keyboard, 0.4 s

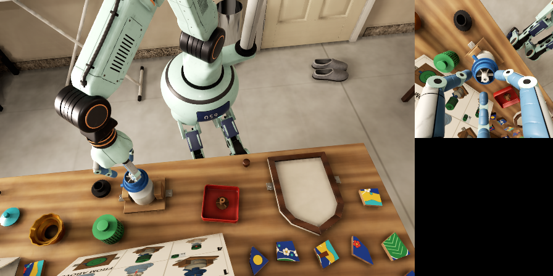R -253 621 320, 0 100 0, 93 0 37, 48, tips 0 -33 146, 27 16 146, -28 16 147. Base. Camera 810, -5 83 55, 100 6 0

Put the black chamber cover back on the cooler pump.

> a70 r10 w10 e1 z22 middle 2 -1 -1
